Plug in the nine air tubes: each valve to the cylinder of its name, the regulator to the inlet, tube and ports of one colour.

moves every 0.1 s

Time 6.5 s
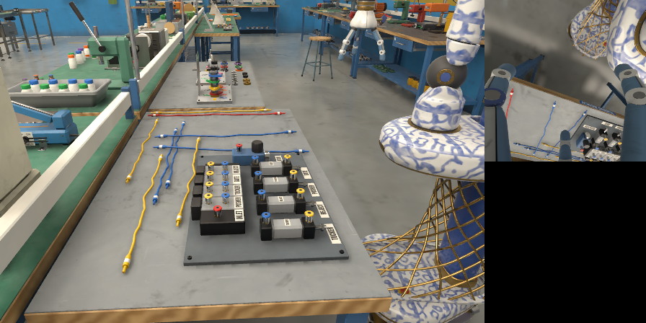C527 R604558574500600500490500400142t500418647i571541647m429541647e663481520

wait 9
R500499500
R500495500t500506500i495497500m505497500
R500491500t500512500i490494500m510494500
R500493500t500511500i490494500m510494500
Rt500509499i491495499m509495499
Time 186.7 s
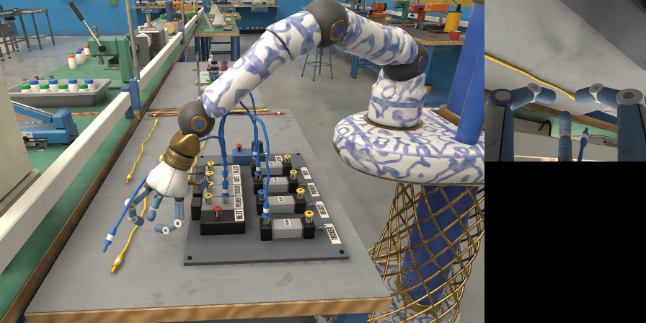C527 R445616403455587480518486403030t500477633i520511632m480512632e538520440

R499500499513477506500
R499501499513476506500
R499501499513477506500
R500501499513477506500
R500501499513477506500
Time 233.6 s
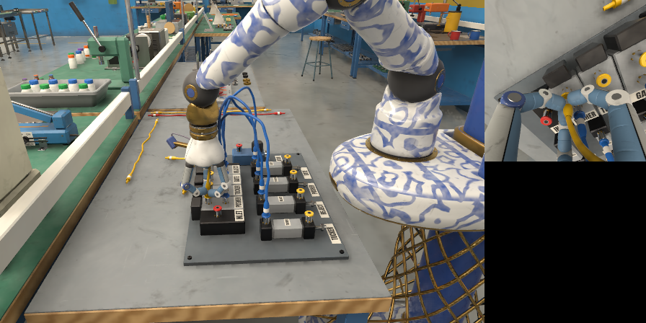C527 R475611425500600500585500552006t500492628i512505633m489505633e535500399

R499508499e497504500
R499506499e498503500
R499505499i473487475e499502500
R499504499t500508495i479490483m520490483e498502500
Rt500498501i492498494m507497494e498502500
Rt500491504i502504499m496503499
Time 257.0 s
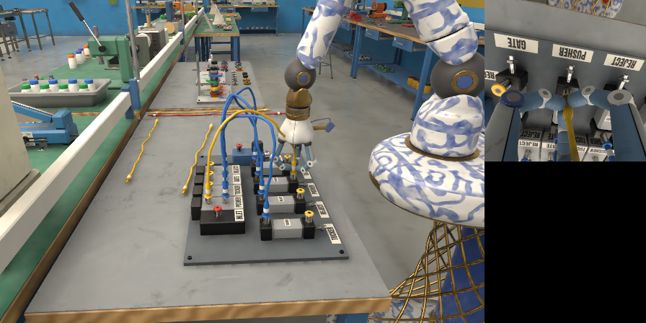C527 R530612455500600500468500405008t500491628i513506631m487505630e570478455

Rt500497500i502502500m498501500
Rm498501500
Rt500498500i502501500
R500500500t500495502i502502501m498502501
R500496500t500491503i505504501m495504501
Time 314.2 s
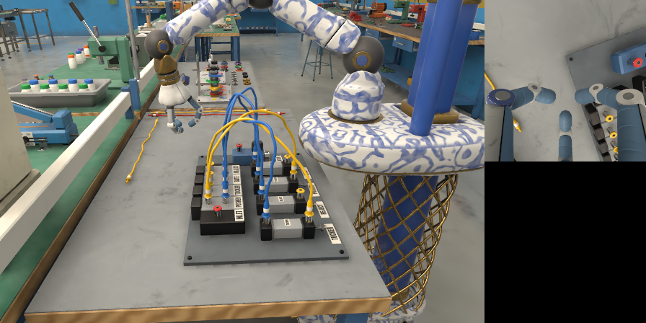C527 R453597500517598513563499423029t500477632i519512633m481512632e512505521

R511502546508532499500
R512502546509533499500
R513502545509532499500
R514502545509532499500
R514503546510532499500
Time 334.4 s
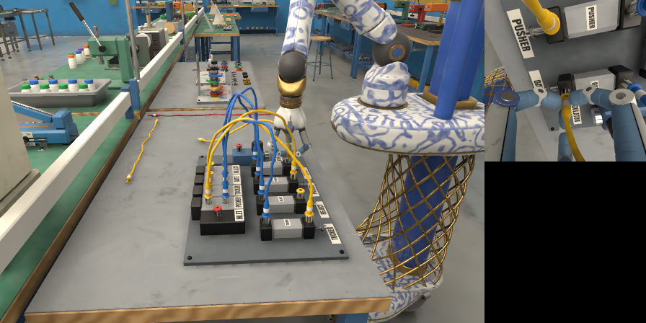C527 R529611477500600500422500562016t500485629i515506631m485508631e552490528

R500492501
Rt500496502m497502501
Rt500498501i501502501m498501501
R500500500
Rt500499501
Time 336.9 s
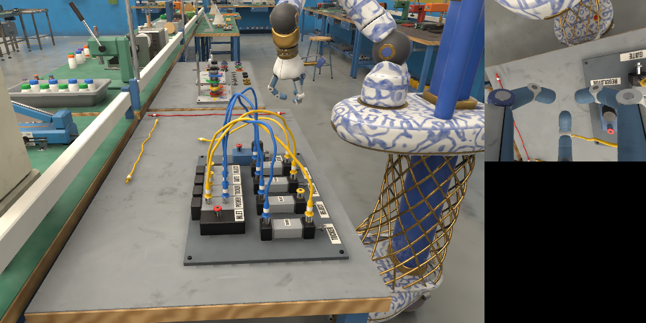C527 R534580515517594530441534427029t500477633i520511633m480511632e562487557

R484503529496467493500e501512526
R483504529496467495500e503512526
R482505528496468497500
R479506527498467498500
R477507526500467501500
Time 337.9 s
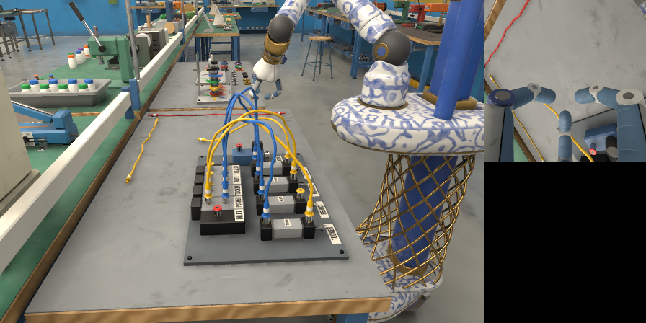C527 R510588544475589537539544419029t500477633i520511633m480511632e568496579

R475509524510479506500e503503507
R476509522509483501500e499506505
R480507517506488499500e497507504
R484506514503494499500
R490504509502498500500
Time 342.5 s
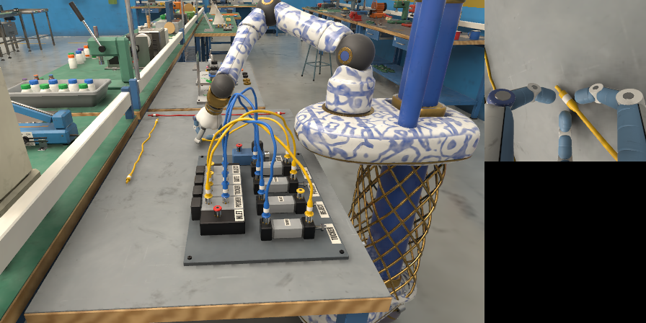C527 R460626545466585540555553436029t500477633i520511633m480511632e521522569

R500507500
hold
hold
Rt500503500i498500501m502500501
Rt500505500i496499501m504499501
Rt500505500
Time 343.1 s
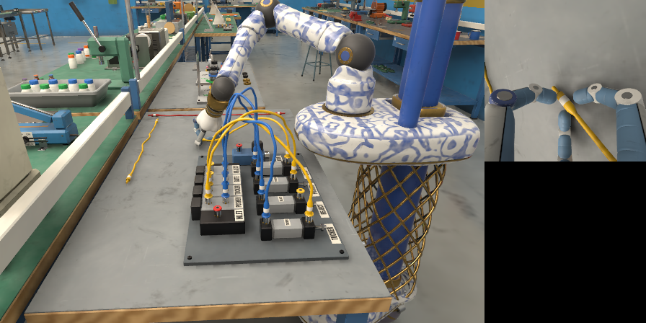C527 R460628545465585540555553436025t500480633i518509632m482510632e521523569

Rt500504500i496499501m504499501
Rt500504500i496498500m504498500
Rt500504500i496498500m504498500
Rt500499500i495498500m504498500
Rm504498500
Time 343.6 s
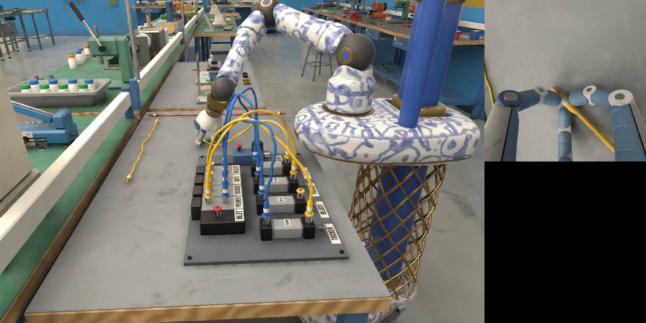C527 R460628545465585540555553436013t500485632i513507633m487507632e521523569

Rt500499500i499500500m501500500
Rt500503499i497499498m503499498
Rt500505497i494498495m506498495
Rt500505497i493497495
Rt500503499i494498497m506498497
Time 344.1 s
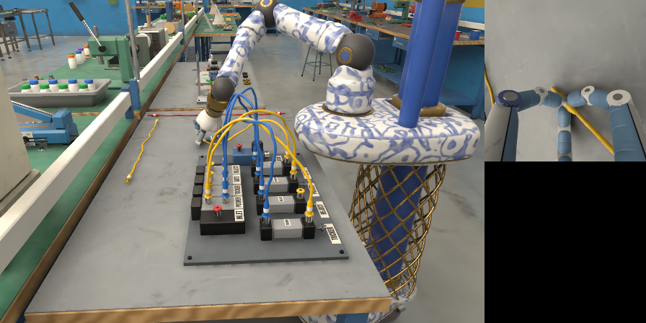C527 R460628545465585540555553436010t500487630i512505632m488505632e520523569

R500496500i494498497m506498497
R500492500i493498496m507498496
R500488500t500502500i492498495m508498495e504493501
R500486500e505493502
R500484500
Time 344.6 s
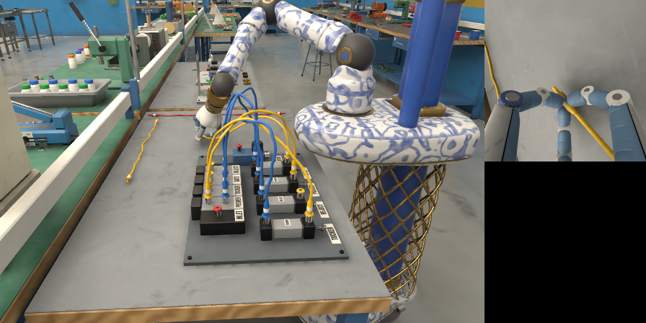C527 R460623545465585540555553436008t500489630i511505632m488505632e522521570

R500483500i491498495
R500488500
R500495500m509498495
Ri491498494
hold
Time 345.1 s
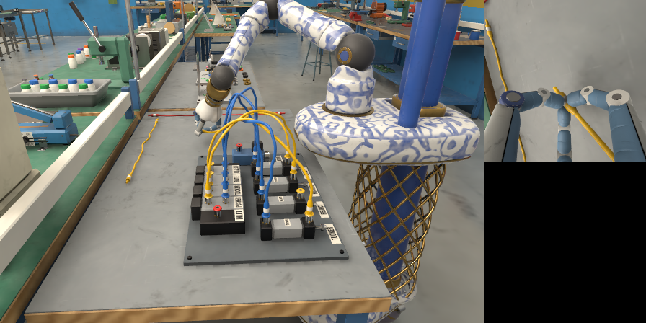C527 R460619545465585540555553436008t500489630i511505632m488505632e524517569

hold
Ri491499494
Rm510499494
hold
Rt500500501m509499495
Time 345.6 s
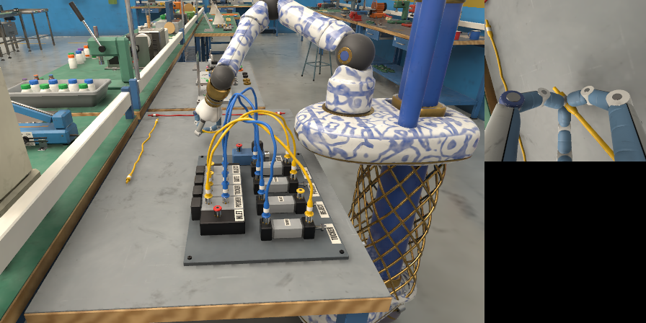C527 R460619545465585540555553436008t500489630i511505632m488506632e524517569

hold
hold
Ri491499494m509499494
hold
hold
Re499496496
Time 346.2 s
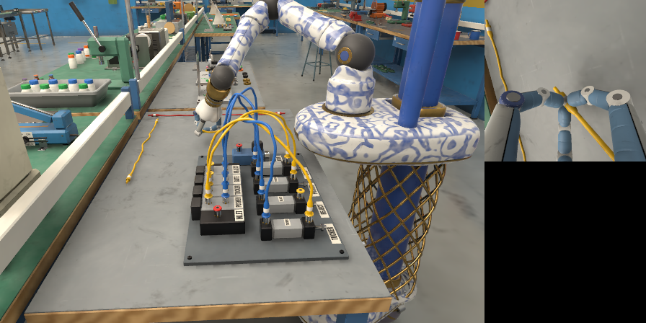C527 R460619545465585540555553436008t500489631i512505632m488506632e524517569

Rm509499495e495481482
R501500501e493468468
Rt500499500e492465460
Ri490500495e493468457
Ri490500494e494473457
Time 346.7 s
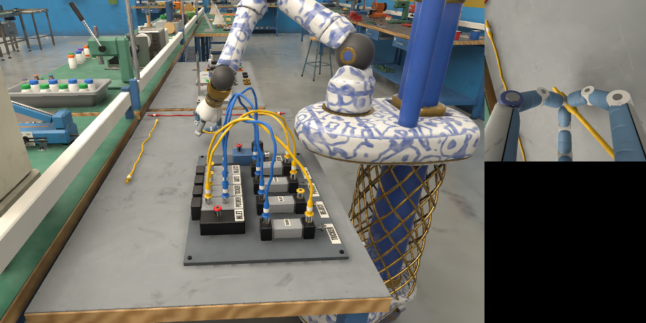C527 R460619545465585540555553436009t500488631i511506632m488506632e520503554

Re494478456
R501500500501500499500e495482457
R501500501e496486457
R500499501e497490467
Re499495484
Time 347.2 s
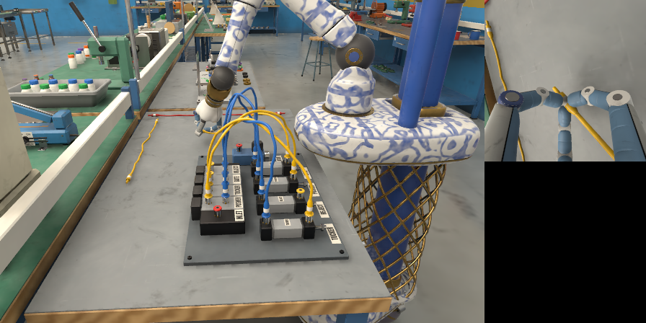C527 R460619545465585540556553436009t500488631i511506632m488506632e518494533

R500499500500501500500
hold
hold
hold
hold
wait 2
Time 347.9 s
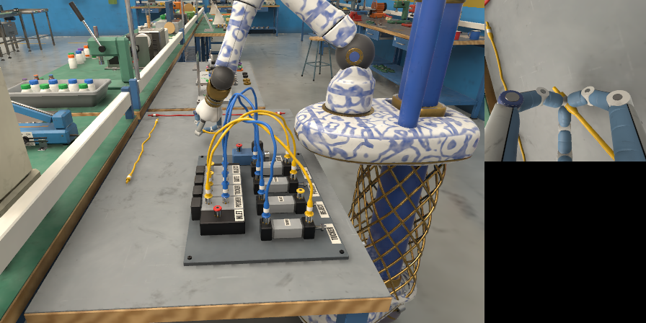C527 R460619545465585540555553436009t500488631i511506632m488506632e518494532

R500490500
R501479499
R503468495501500500500
R506462489503501500500
R508455482507502500500
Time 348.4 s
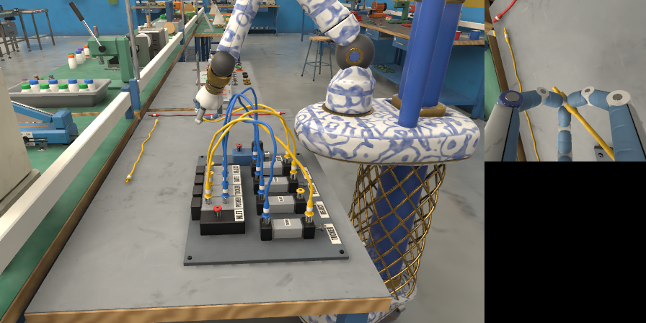C527 R462604542465583543555555437009t500488631i511506632m488506632e525486529

R511449476511503499500
R513446471513505497500
R514445467513506494500
R514446464512508490500
R514447461510509486500e503498485
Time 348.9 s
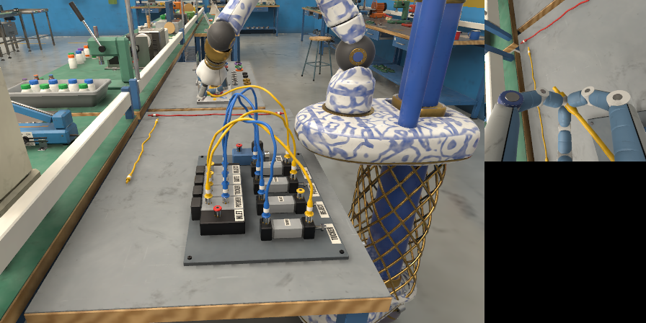C527 R469576526479575562555562444009t500488631i511506632m488506632e536476517

R515450457505509481500
R515454454500508477500
R514456451494506473500
R513459450488503471500
R510465450483500470500
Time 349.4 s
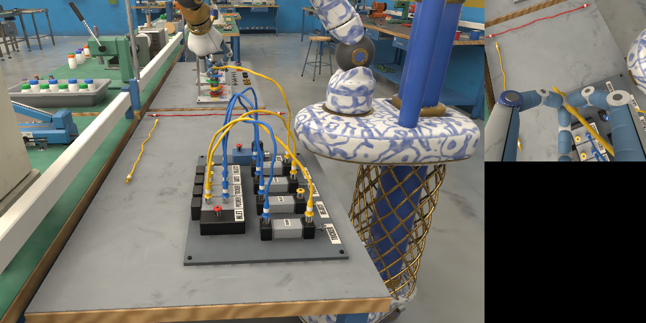C527 R477553501518582554570528434009t500488631i511506632m488506632e531479511

R506472452479498473500
R501479451474494479500
R497486451471491485500m510499494
R493495452469490489500
R487505452468489491500
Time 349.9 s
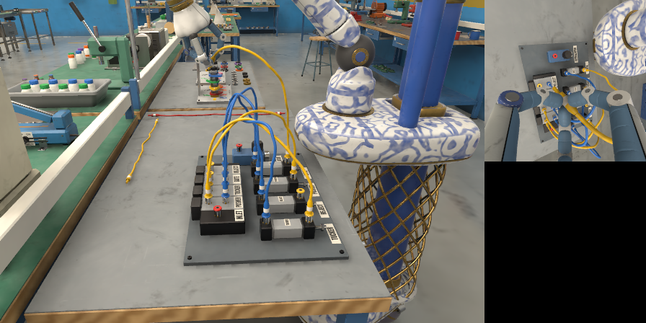C527 R477546475539591517581476446009t500488631i511506632m488506632e521489509

R483520455467488490500
R482535461469487489500
R483551472472487489500
R485561482477488489500
R488566490486492491500
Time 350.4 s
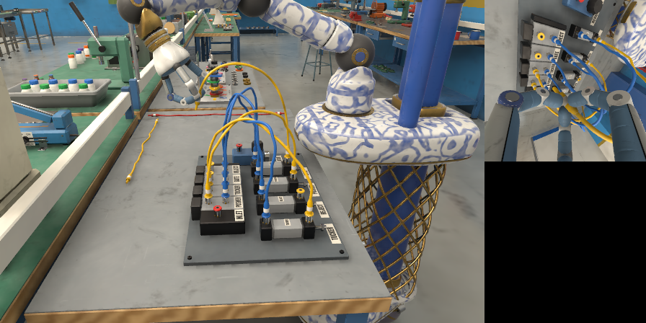C527 R468568459555582485581443485009t500488631i511506632m488506632e505510509

R493566493496496493500
R503557493502497494500
R511548491503497493500
R515538491502497493500
R516530493502498494500
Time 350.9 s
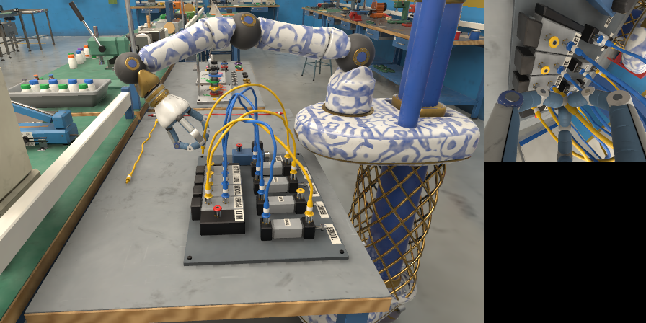C527 R472594455566574490573433488009t500488631i511506632m488506632e499530502

R511524496501499496500
R505519498
R501511500500500500500
hold
hold
hold
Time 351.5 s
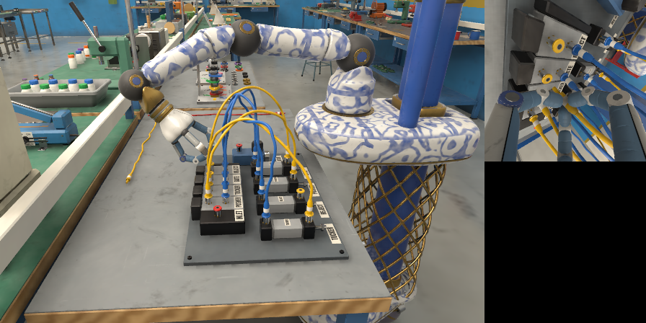C527 R474600454568573491572431488009t500488631i511506632m488506632e498535501

hold
R499506501499500496500
R499512501499500493500
R499513501499500494500
R501509500
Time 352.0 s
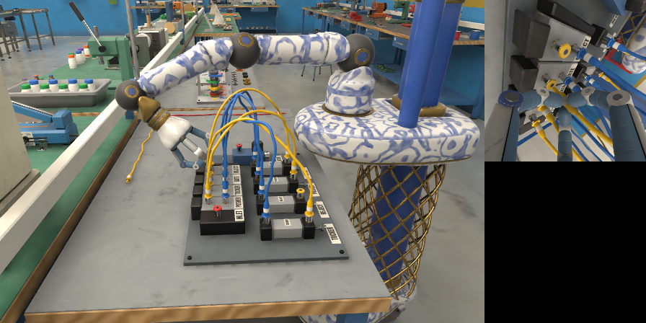C527 R474604454573568490567426489009t500488631i511506632m488506632e498543498

R503506499
R503505497
R502504498
R500504500
hold
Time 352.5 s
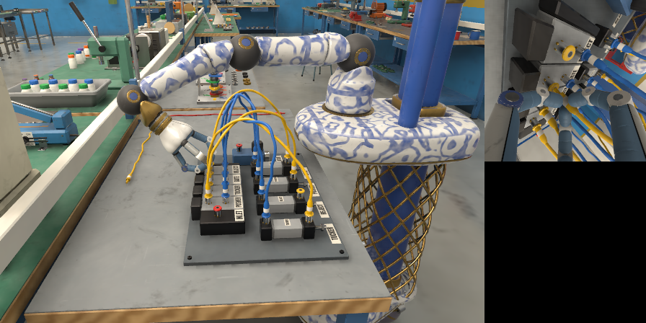C527 R475607454573568490567426489010t500488631i512507632m489507632e498544498

hold
Rt500503498i492495495m507496495
hold
R500501499500499501500
R500501499501498507500i492496495
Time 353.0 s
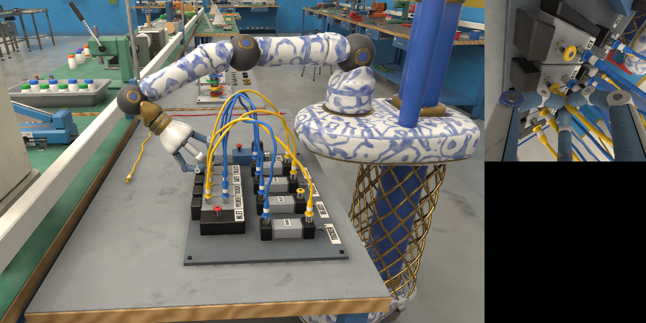C527 R475607453572569490568427490008t500490629i512506632m489506632e498544497

R501501500501496513500t500501500i492497495
R501499501501493516500i491497495e501465515
R501499500501491516500
R500499499500490516500m508498496
R501499500499488517500i492497496m507497496
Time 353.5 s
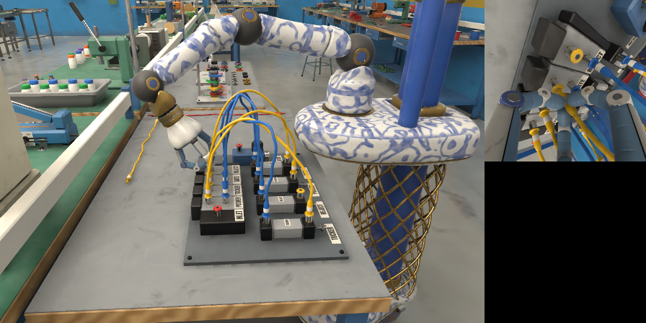C527 R474607453551586501586449500007t500490630i512505632m488505632e499528503

R501500500498487517500t500502499i491497495m509497495
R501500500498486516500
R500500499497485516500t500501500i491497495m509497496
R500500499496484516500
R501500500495483516500
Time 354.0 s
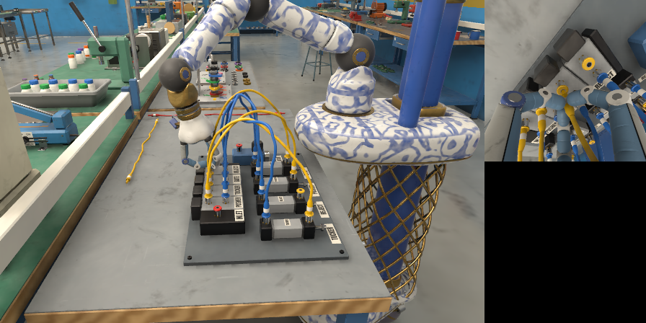C527 R474607453522597506594477526006t500491630i512505632m488504632e504513506

R501500500494482515500m509498495
R501500500493481515500
R500500500493482514500
R500500500495488508500
hold
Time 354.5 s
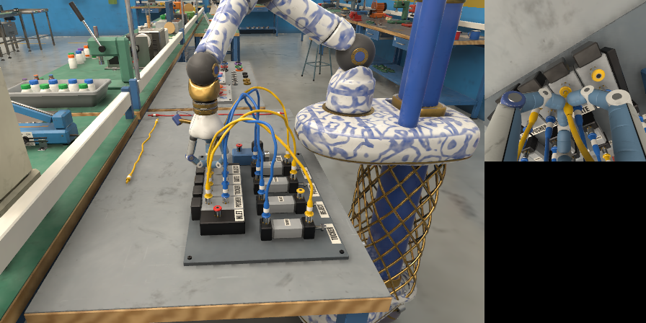C527 R474607454500600500585499553007t500491630i512505632m488504632e510502512

hold
hold
R498500498t500502498i489496493m510496493
R496501498t500504497i486494490m514494490
R497502498t500505497
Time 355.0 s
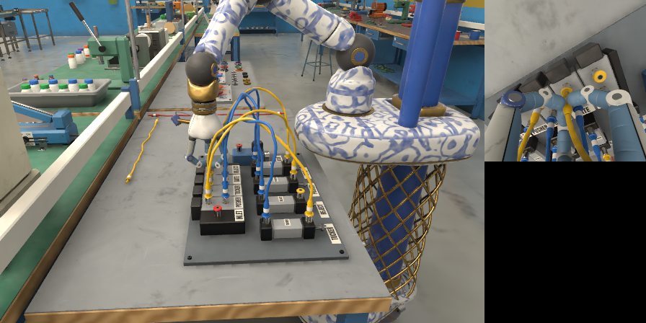C527 R473607453501600500585499553007t500492629i512505632m488504632e509503512

R498503499i485494489
R499505499
R499506499
hold
Rt500504498
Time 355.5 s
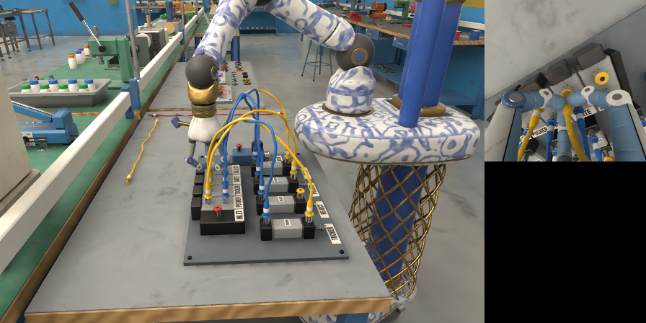C527 R473609453501600500585499553006t500492629i512505633m488505633e509503511

R499501499500501501500m515494489
hold
Rt500503498i485493489
Rt500505496i483491486m517492486
R499501500t500511492i476487478m524489478
R499502501t500512491i475487476m525488476
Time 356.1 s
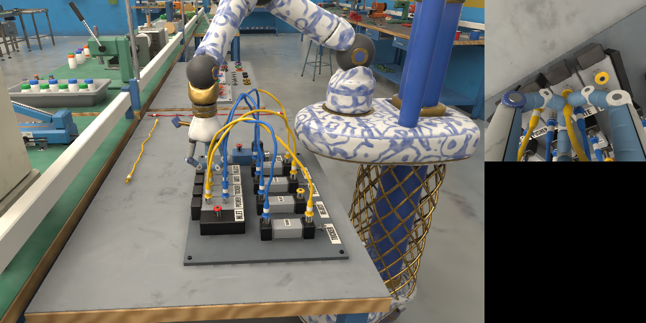C527 R473609453500600500585500553006t500492629i512505632m488505633e509503511

Rm525488475
R499504500i475487475
R499506500
R499507500
R499509500
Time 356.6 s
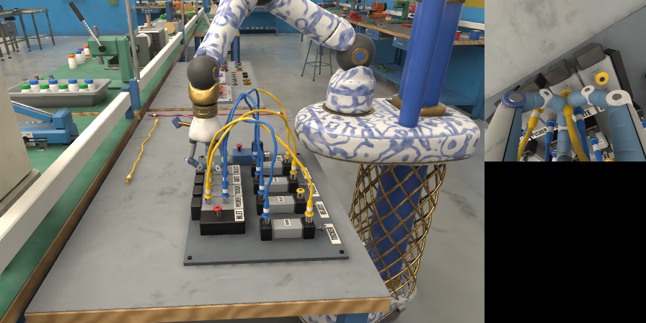C527 R473609453500600500585500553006t500492629i512505632m488505632e509503511

R499510500
R499512500
R499513500
R499511500
Ri475487477m525488477
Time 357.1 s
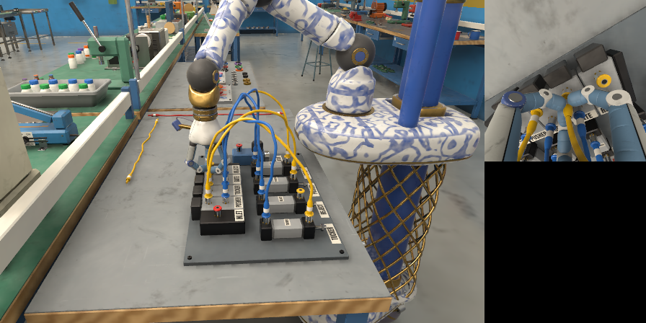C527 R473611453500600500585500553006t500492628i512505632m488505632e508504511

R499506500
R499504500t500509494i480490484m520490484
R499503500t500503498i492496495m508496495
Rt500499500i500500499m500499500
Rt500498500i501501500m499500500
Rt500497500i502501500m498501500
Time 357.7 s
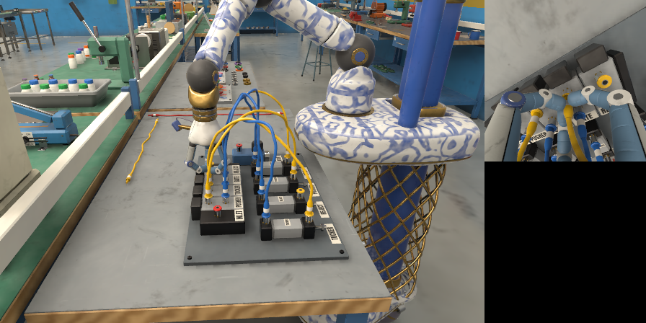C527 R473611453500600500585500553008t500491628i512506632m487505633e508504511

Rt500497500i502501500m498502499
Rt500496500i503502500m497503500
hold
Rt500496502i502502500
Rt500496503m499501500
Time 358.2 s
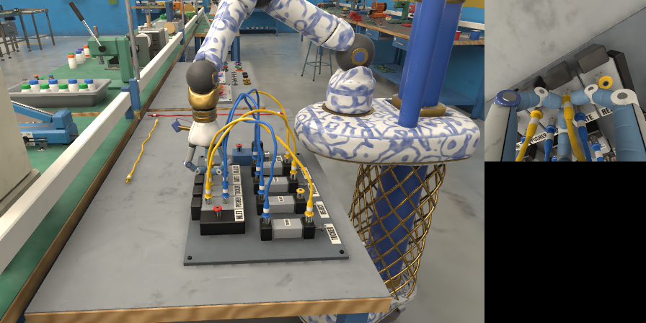C527 R473612453500600500585500552016t500486629i516508632m484508633e508505511

Rt500494503i502502500m498502500
R501496500t500493502i504503500m496503500
R501492500
R500493500m498502500
Rt500498501
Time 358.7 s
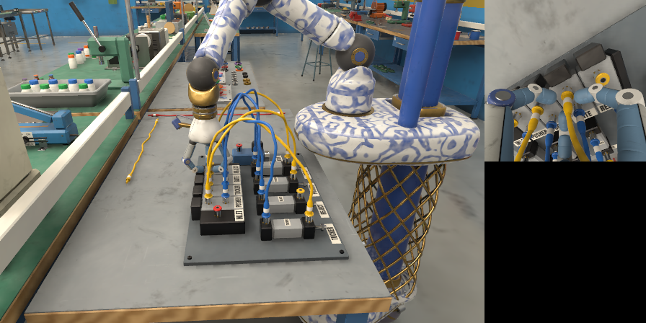C527 R473610453500600500585500552028t500478632i519511632m480511633e509503511

hold
hold
hold
R495492497
R489483494
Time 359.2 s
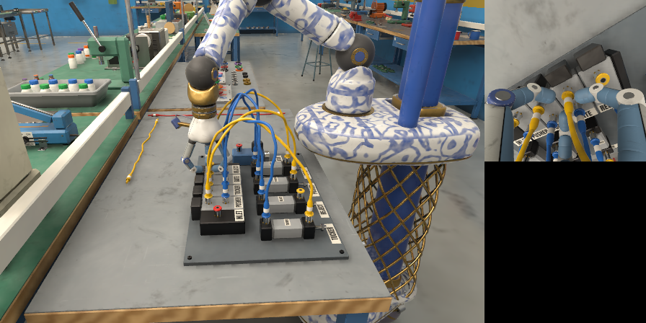C527 R472608453500600500585500552029t500477633i520511632m480511633e509503511

R483475491
R476472490500501500500
R463476493501506501500
R452484500502512502500
R448496516504520503500
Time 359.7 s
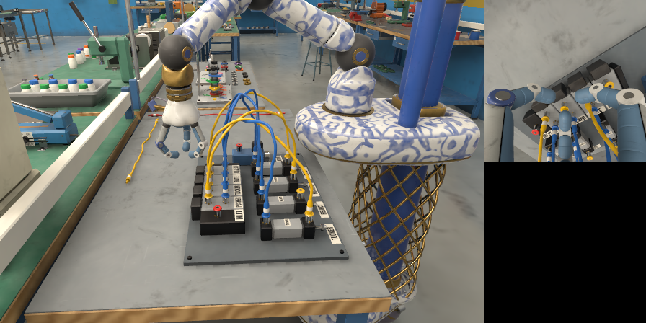C527 R456596450499600502589500545029t500477633i520511632m480511633e507507506

R451506532505525505500
R460511546506530507500
R468512553506532508500
R476511554506533509500
R479511552506533509500
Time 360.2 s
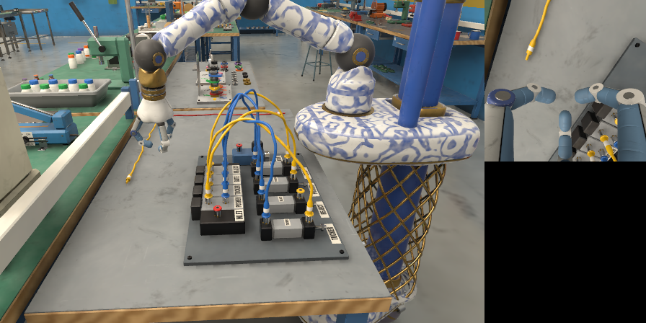C527 R437601473493599513599508494029t500477633i520511632m480511633e505511508

R481510551507533509500e498503508
R482510549507532510500
R482510548506532511500
R482510548506531512500
R481510549506531512500
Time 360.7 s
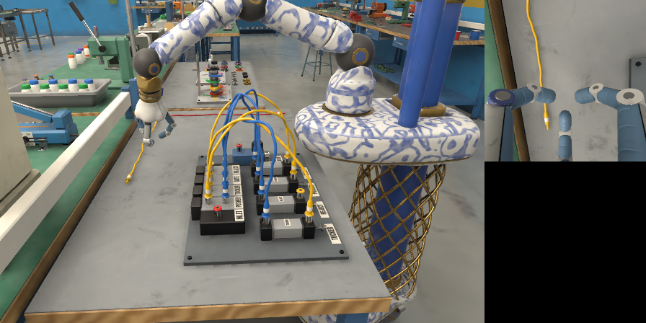C527 R428606499488595529577528442029t500477633i520511632m480511633e503514511

R481511549506531513500
R480511551506530513500
R481511551506528513500
R481510550506525512500
R483509544505520511500
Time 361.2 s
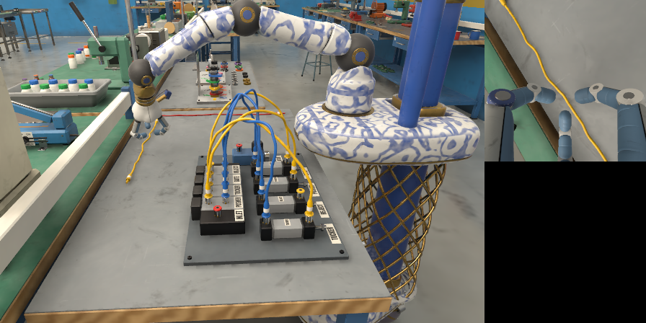C527 R418611526488588545531547417029t500477633i520511632m480511633e499524512

R485508537504515509500
R488507531503510506500
R491506524502506504500
R493504518501503502500
R496502509
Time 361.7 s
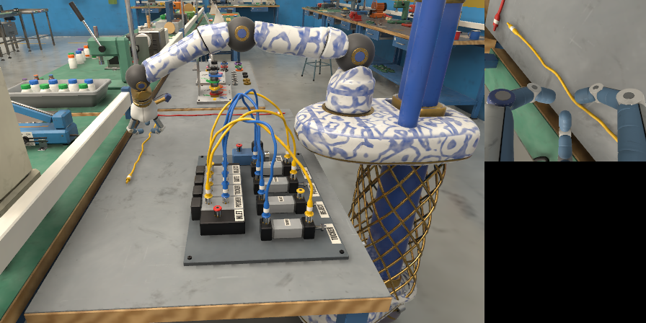C527 R413615542488585551511553416029t500477633i520511632m480511633e497535515

R499501503
hold
hold
hold
B500499500
B500493500
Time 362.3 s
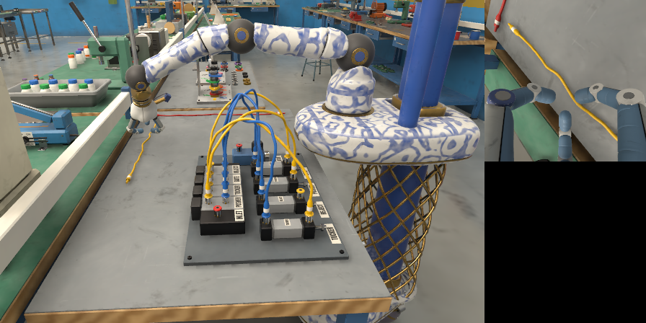C527 R413615543488585552511553416029t500477633i520511632m480511633e497536516

B500483500
B499470500
B499458500
B499450500
B499446499
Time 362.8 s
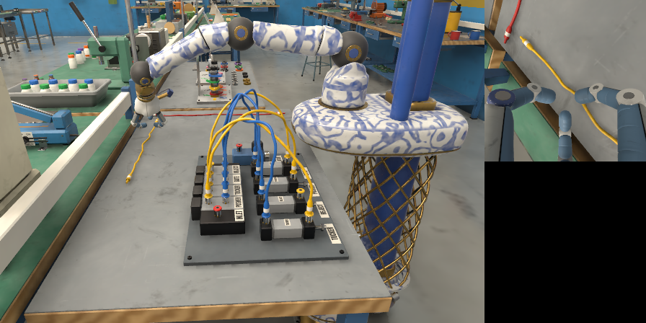C527 R412615559488585552511553416029t500477633i520511632m480511633e496536532

B498445499
B499447500
B499453500
B499462500
B499473499
